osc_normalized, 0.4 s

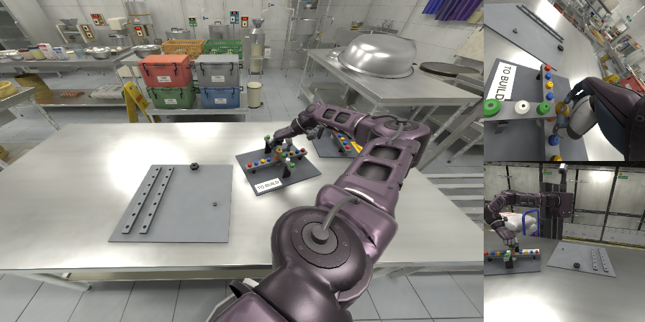R 298 -573 89, 0 4 -100, 92 40 1, 13, tips 14 21 91, 14 56 92, 5 38 53, -9 36 47, -18 35 43. Base. Head -52 44. Camera 100 -68 536, 44 -56 -70, -79 -61 0

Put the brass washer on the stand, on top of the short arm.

[0.000, 0.000, 0.000, 0.000, 0.000, 0.000, 0.29, -0.007, -0.094, 0.012, -0.013, 0.106, 0.012, 0.000, -0.007, 0.025, 0.002, -0.009, 0.016, 0.000, 0.000, 0.000, 0.000, 0.000, 0.000, 0.000, 0.000]
